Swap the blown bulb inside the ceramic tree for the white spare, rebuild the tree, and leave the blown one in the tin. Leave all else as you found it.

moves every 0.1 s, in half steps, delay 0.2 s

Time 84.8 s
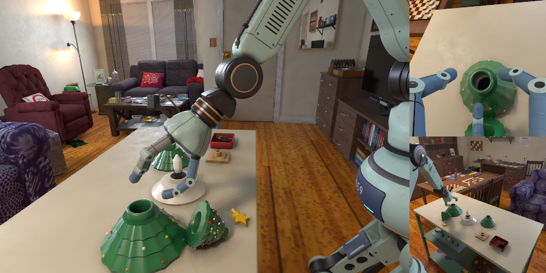C520 R477558353432571481535554577069t500457646i537521646m463521646e573447381

R496504500500498492500
R492508500503498482500
R486514498507500470500
R484516492509500458500
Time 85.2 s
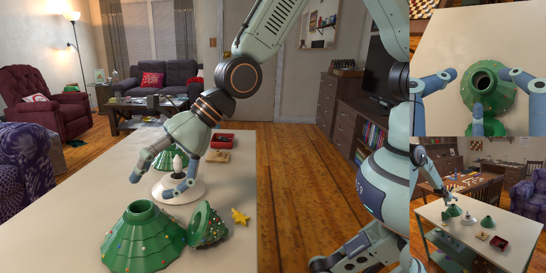C520 R477558353434572481536553577069t500457646i537521646m463521646e573448381

R482516493509498450500
R480516495510498448500
R480518495514500448500
R482518495517500451500
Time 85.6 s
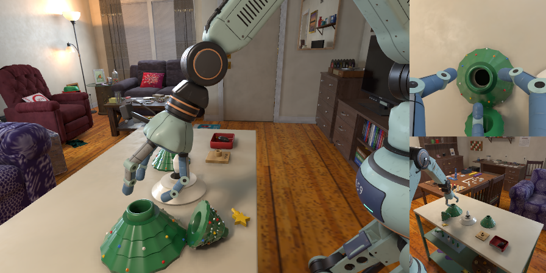C520 R474562352462591485550533580069t500457646i537521646m463522646e564456379

R486518496517500459500
R490520496515500470500
R494528498510500484500
R498534500504500494500
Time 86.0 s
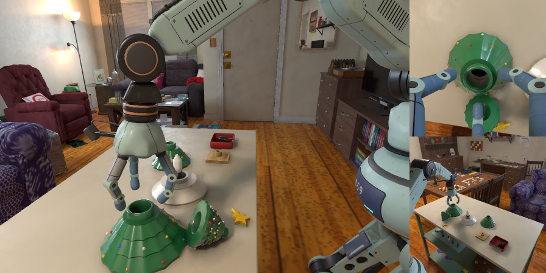C520 R471567351494600497556506583069t500457646i537521646m463522646e552475374

R500522500
hold
R500500500500500500500
hold
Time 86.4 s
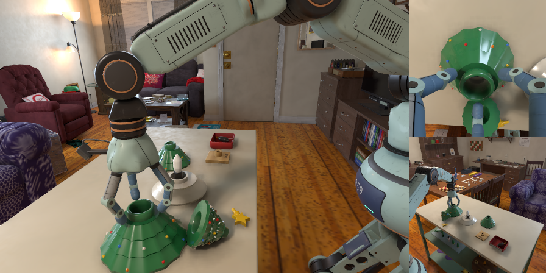C520 R471572351500600500556500583069t500457646i537521646m463522646e549479373

Rt500504500i496497500m504497500
R502502498
Rt500504500
R502502498t500504500i496498500m504498500
Rt500504500i496498500m504498500
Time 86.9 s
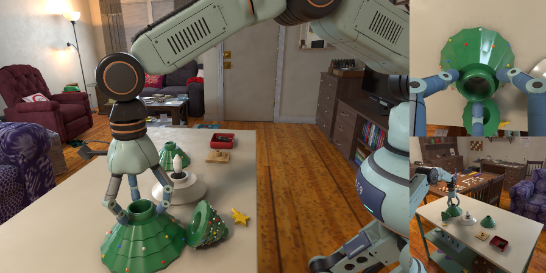C520 R471572351500600500556500583062t500460646i534519646m466519646e549479372

Rt500504500i496498500m504498500
Rt500504500i496498500m504498500
Rt500504500i496498500m504498500
Rt500504500i500501500m504498500
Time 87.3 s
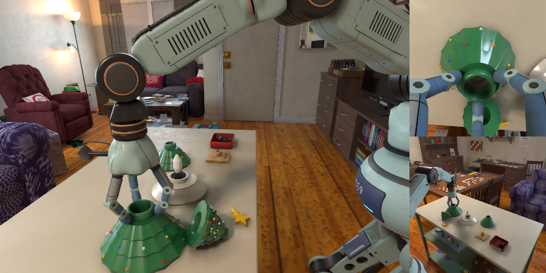C520 R471573351500600500556500583053t500465646i530517646m470517646e549479372

Rt500502500i496498499m504498499
Rt500508498i488493496m511493496
Rt500514495i480488492m519489492
Rt500516494i479488491m521488491
R500496500
R500490502
R500470504
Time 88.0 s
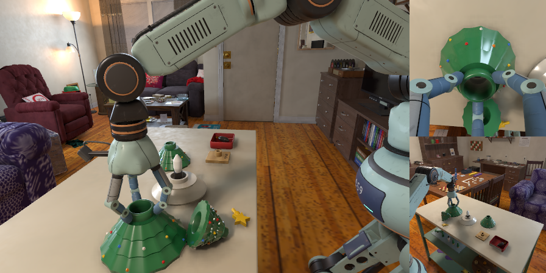C520 R471573351500600500556500583047t500468646i528516646m473516646e549479372

R502450510
R509428528
R513418550
R516420566
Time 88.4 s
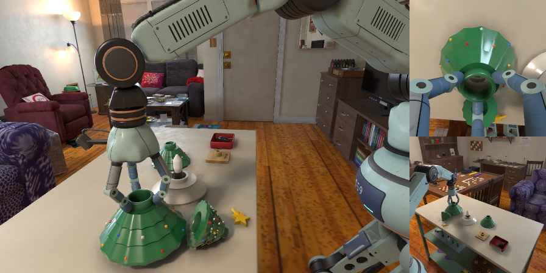C520 R471565353500600500556500583047t500468646i528516646m473516646e551476373

R520428573
R522434581
R523440585
R523452589
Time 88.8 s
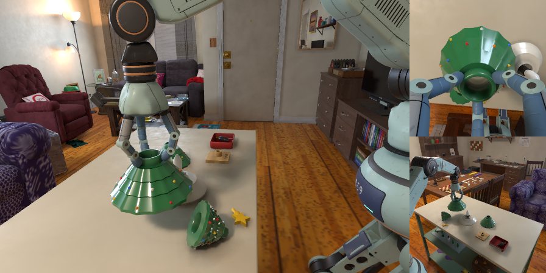C520 R475549367499600500556501583047t500468646i528516646m473516646e557464381

R525464595
R527480595
R525494589
R518510566
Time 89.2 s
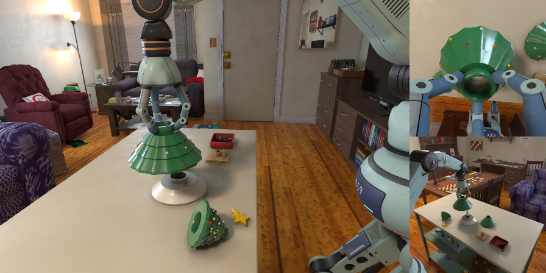C520 R480540387499600500556501583047t500468646i528516646m473516646e564455389

R511518538
R504512516
hold
R500498500
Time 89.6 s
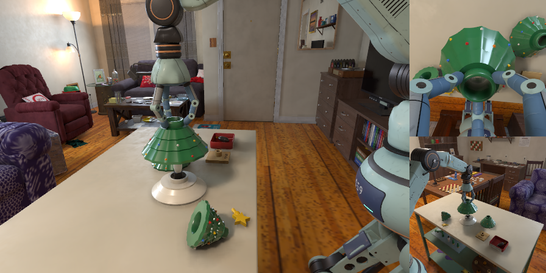C520 R484543400500600500556501583047t500468646i528516646m473516646e567453395

hold
R500500500
R500514500
R500532500
R500548500
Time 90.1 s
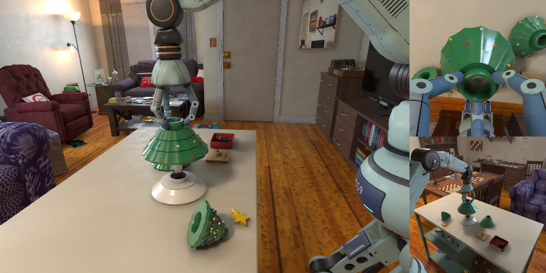C520 R484543400500600500556500583047t500468646i528516646m473516646e566453395

R502554500
R502556500
R500550500
R502538500
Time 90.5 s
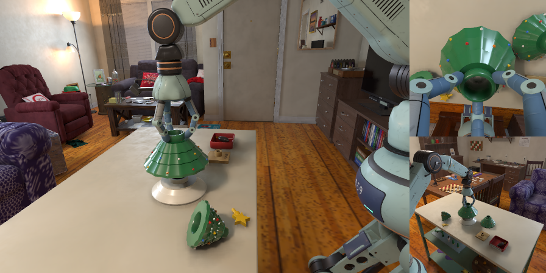C520 R484553400500600500556500583047t500468646i528516646m473516646e563456396

R502524500
R500516500
R500514498
hold
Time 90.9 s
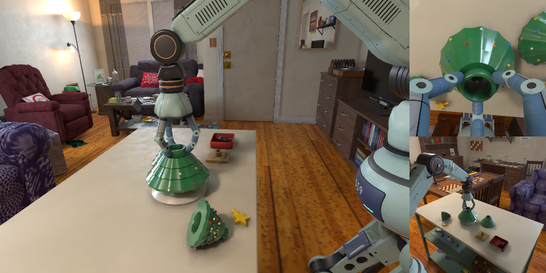C520 R484562400500600500556500583047t500468646i528516646m473516646e561459396

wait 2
R500500500t500511496i485491494m515492494
R500498500t500504499i495497499m505497499
R500496500t500499500i501500500m499500500
R500492500t500497500i503502500m497502500
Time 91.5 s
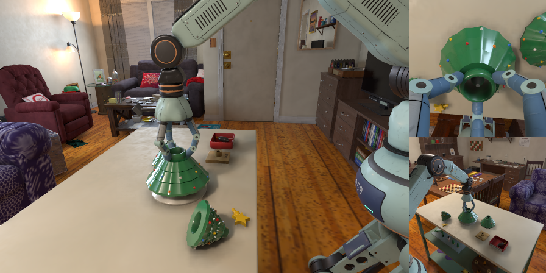C520 R484564400500600500556500583048t500468646i528516646m473516646e560460396

R500476502t500495500i504502500m496502500
R500460504t500493500i506503500m494504500
R500460514500500508500t500495500i504502500m496503500
R497470528500500516500t500498500
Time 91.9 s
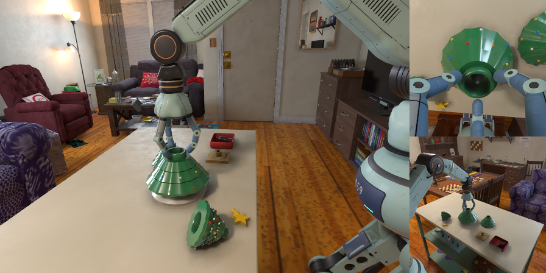C520 R484560400499600500556500583056t500464646i531518646m469518647e561459396

R497488544503502524500i501501500
R496504554505502530500
R496510556507500534500
R494512558509500536500
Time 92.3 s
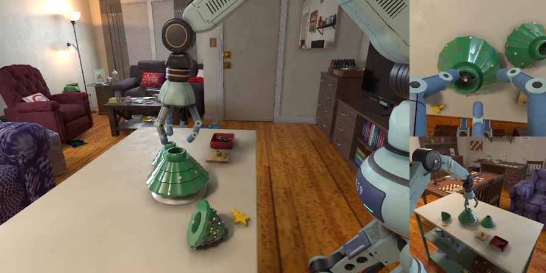C520 R483556407485599501556507582063t500460646i534520646m466520647e567453398

R494514558511502536500
R494514558511502536500
R494514558513502536500
R494514558515502536500
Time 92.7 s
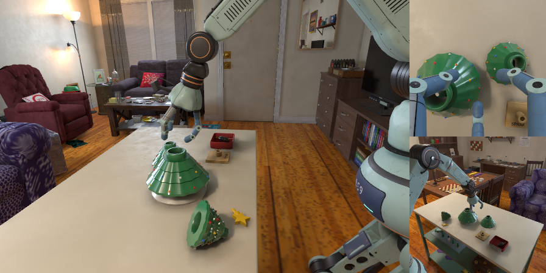C520 R480558421460591508554516583064t500460646i535520646m466520647e572448401

R494512554515502534500
R494512552513504530500
R495510544511502522500
R497508532508502514500
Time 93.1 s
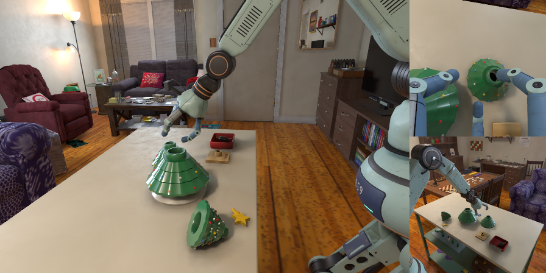C520 R478561433439577518551521584064t500460646i535520646m466520647e573448405

R498502516504502508500
hold
hold
hold
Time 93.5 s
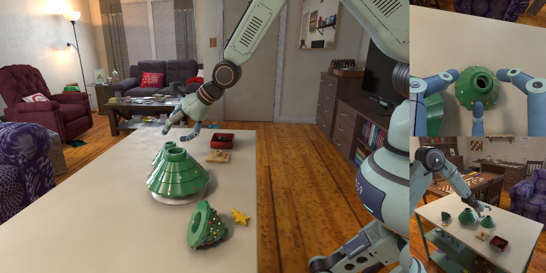C520 R477562439432570522550521584064t500460646i535520646m466520647e571450407

R496504502498500490500t500501500i498499500m502498500
R492508506495500480500t500507499i491495498m509494498
R488512512491500468500t500502500i497498500m503498500
R486514514489502458500t500509498i490494497m510494497
R484514514487502452500t500500501i502501501m498501501
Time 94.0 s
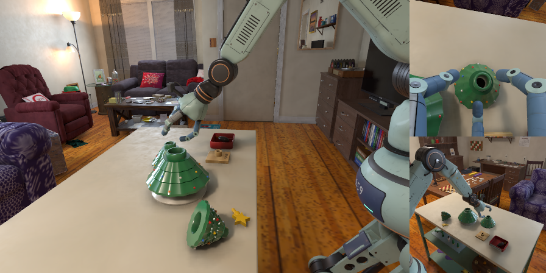C520 R477563440440577520552518583054t500464646i530517646m470517646e570452408

R484514516485502450500t500499501
R484516516482500448500
R484516514483500452500
R486516512485502460500
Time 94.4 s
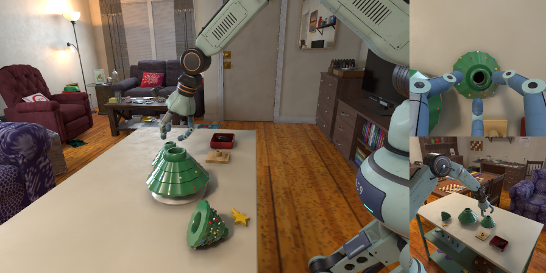C520 R474566442467593513557509582051t500466646i529517646m471516646e563459411

R490518510487500468500
R496528506491500480500
R500534502
R500522500
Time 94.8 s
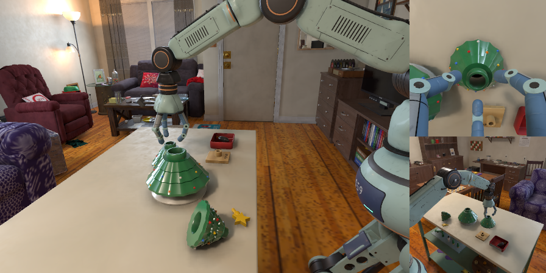C520 R473570444497600501559501581055t500464647i531518646m469518647e552478417

hold
R500500500500500500500
R500500500
hold
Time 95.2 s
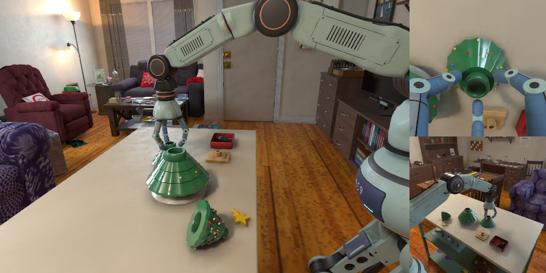C520 R473575445500600500559500581055t500464647i531518646m469518647e550483418

Rt500505500i496498500m504498500
R500502498
R502504498t500505500i496498500m504498500
Rt500505500i496498500m504498500
Rt500505500i496498500m504498500
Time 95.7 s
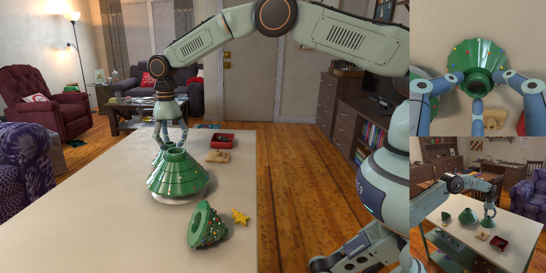C520 R473575444500600500559500581048t500469647i528516646m472516647e550484417

Rt500505500i496498500m504497500
Rt500500499i496497500m504497500
Rt500499500i496497500m504497500
Rt500502500i499499500m501499500
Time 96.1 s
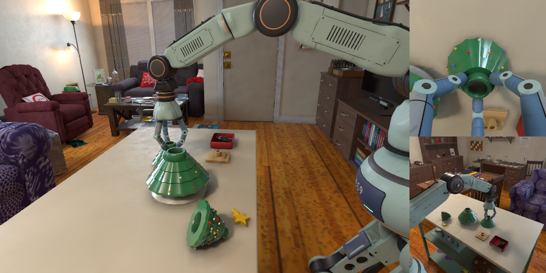C520 R473576444500600500559500581038t500473647i524514647m476514647e550483417

Rt500509497i492495496m509495496
Rt500515495i484491492m516491492
Rt500518493i479489489m521489489
Ri480489490
R500496500t500516493
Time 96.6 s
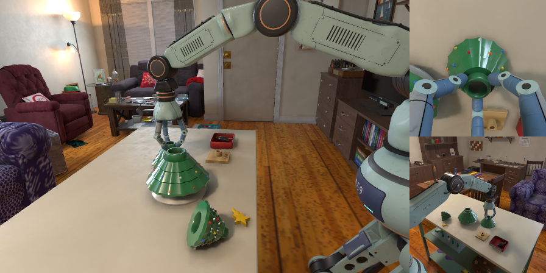C520 R473576444500600500559500581034t500475646i522512646m478512646e550483417

R500490500
R500470498
R502450492
R505428476
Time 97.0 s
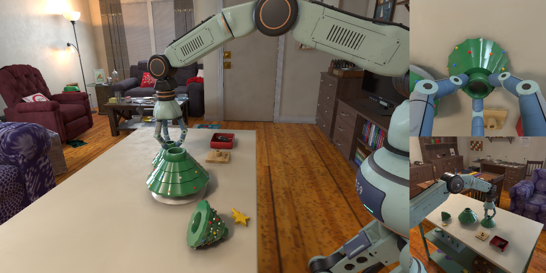C520 R473574444500600500559500581034t500476646i522513646m478513646e550483417

R509416460
R512412448
R514416440
R516420432
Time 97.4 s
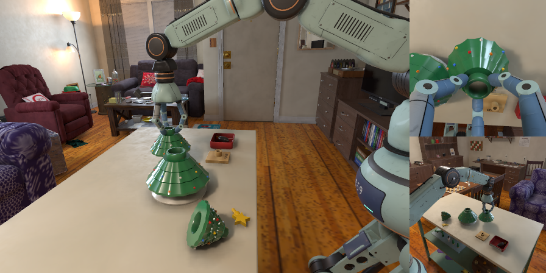C520 R474559438500600500559500581034t500476646i522513646m478513646e554474414

R518428425
R520442417
R523456409
R523480407
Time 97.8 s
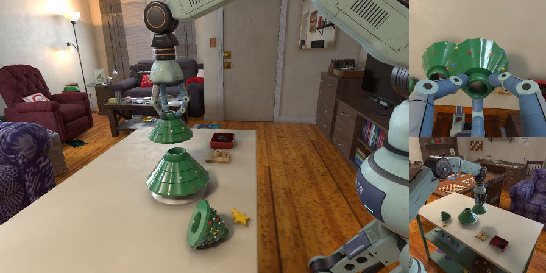C520 R478542423500600500559500581034t500476646i522513646m478513646e560462406

R521502411
R516520435
R511526462
R504518486
